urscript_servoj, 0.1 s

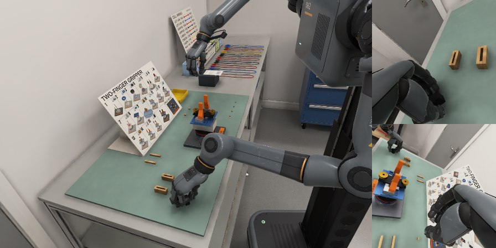R joints 88 106 -110 126 107 -26 -24, 477 -323 253, 0 0 -100, 70 71 0, 14, tips 17 31 123, 25 62 124, 6 62 124, -13 40 66. L joints 1 25 -36 96 -16 -67 73, 515 214 32, 2 0 -100, -89 -45 -2, 28, tips 17 -24 124, 26 -69 125, 6 -69 124, -13 -40 67. Torso joints 837. Base. Camera 425 713 660, 11 -83 -55, -99 -7 -9
servoj([1.5300, 1.8530, -1.9236, 2.2049, 1.8696, -0.4579, -0.4163]) # right
rq_move(217) # right
set_thumb([0.017, 0.031, 0.123]) # right
set_index([0.025, 0.062, 0.124]) # right
set_middle([0.006, 0.062, 0.124]) # right
set_ring([-0.013, 0.040, 0.066]) # right
servoj([0.0189, 0.4409, -0.6292, 1.6792, -0.2738, -1.1672, 1.2784]) # left
rq_move(180) # left
set_thumb([0.017, -0.024, 0.124]) # left
set_index([0.026, -0.069, 0.125]) # left
set_middle([0.006, -0.069, 0.124]) # left
set_ring([-0.013, -0.040, 0.067]) # left
set_torso([0.837])
set_base([0.000, 0.000, 0.0000])

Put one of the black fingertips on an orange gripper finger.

set_index([0.025, 0.063, 0.124]) # right
servoj([0.0183, 0.4416, -0.6283, 1.6823, -0.2727, -1.1678, 1.2774]) # left
rq_move(191) # left
set_thumb([0.017, -0.027, 0.124]) # left
set_index([0.026, -0.066, 0.125]) # left
set_middle([0.006, -0.066, 0.124]) # left
set_ring([-0.013, -0.040, 0.068]) # left
set_base([0.000, 0.000, 0.0002])
